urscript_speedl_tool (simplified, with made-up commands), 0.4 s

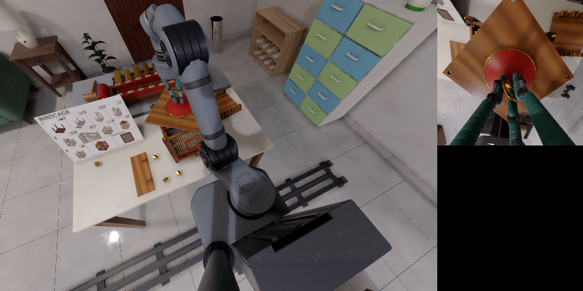R -187 520 548, 1 100 -3, 20 2 98, 21. Base. Camera 873, 0 87 49, 100 0 0

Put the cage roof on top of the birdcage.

speedl(in_tool([0.032, -0.011, 0.007, 0.00, 0.01, 0.07]), a=5)
rq_move(255)
set_base([0.000, 0.000, 0.000])
